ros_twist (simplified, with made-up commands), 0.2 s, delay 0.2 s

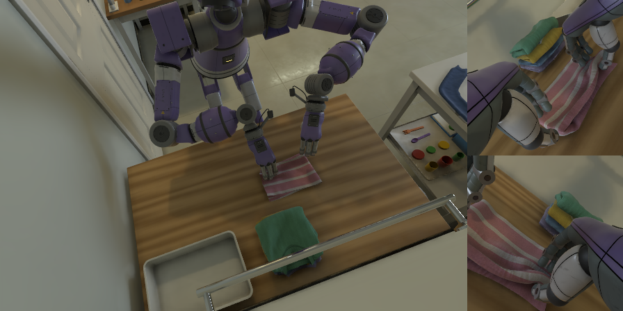R 519 -17 33, 24 1 -97, 97 3 24, 26, tips 15 27 124, 21 67 125, 4 68 126, -12 68 121. L 496 125 65, 15 -9 -98, -85 50 -18, 26, tips 15 -26 125, 21 -67 125, 4 -67 125, -12 -68 121. Base. Camera 900 -180 872, -50 6 -86, 32 94 -11

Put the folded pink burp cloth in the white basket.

right_twist: {linear: {x: -0.011, y: 0.012, z: 0.041}, angular: {x: 0.01, y: 0.11, z: 0.16}}
right_gripper: {position: 0.026}
right_thumb: {thumb_x: 0.000, thumb_y: 0.000, thumb_z: 0.000}
right_index: {index_x: 0.000, index_y: 0.000, index_z: 0.000}
right_middle: {middle_x: 0.000, middle_y: 0.000, middle_z: 0.000}
right_ring: {ring_x: 0.000, ring_y: 0.000, ring_z: 0.000}
left_twist: {linear: {x: 0.000, y: 0.000, z: 0.000}, angular: {x: 0.00, y: 0.00, z: 0.00}}
left_gripper: {position: 0.026}
left_thumb: {thumb_x: 0.000, thumb_y: 0.000, thumb_z: 0.000}
left_index: {index_x: 0.000, index_y: 0.000, index_z: 0.000}
left_middle: {middle_x: 0.000, middle_y: 0.000, middle_z: 0.000}
left_ring: {ring_x: 0.000, ring_y: 0.000, ring_z: 0.000}
cmd_vel: {linear: {x: 0.000, y: 0.000}, angular: {z: 0.00}}
